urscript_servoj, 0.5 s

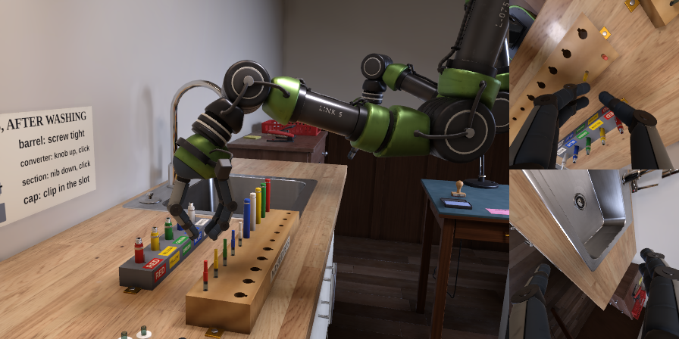R joints 20 -22 137 0 -109 2, 392 -338 201, 67 -27 -70, 64 -26 72, 126, tips 0 -75 146, 12 74 147, -12 74 147. L joints 20 6 100 -15 -69 -157, 526 405 128, 0 -1 -100, 75 66 0, 12, tips 0 15 145, 12 -14 147, -12 -14 147. Torso joints 830. Base. Camera 260 1032 365, 27 -94 -20, -96 -28 2
servoj([0.3530, -0.3858, 2.3846, 0.0013, -1.8951, 0.0338]) # right
rq_move(0) # right
set_thumb([0.000, -0.075, 0.146]) # right
set_index([0.012, 0.074, 0.147]) # right
set_middle([-0.012, 0.074, 0.147]) # right
servoj([0.3412, 0.1020, 1.7519, -0.2539, -1.2045, -2.7464]) # left
rq_move(230) # left
set_thumb([0.000, 0.015, 0.145]) # left
set_index([0.012, -0.014, 0.147]) # left
set_middle([-0.012, -0.014, 0.147]) # left
set_torso([0.830])
set_base([0.000, 0.000, 0.0000])

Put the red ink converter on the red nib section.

servoj([0.3521, -0.3851, 2.3835, 0.0007, -1.8948, 0.0349]) # right
servoj([0.4540, 0.0865, 1.6763, -0.1812, -1.0882, -2.8659]) # left
rq_move(229) # left
set_thumb([0.000, 0.016, 0.145]) # left
set_index([0.012, -0.014, 0.146]) # left
set_middle([-0.012, -0.014, 0.146]) # left
set_base([0.000, 0.000, -0.0001])
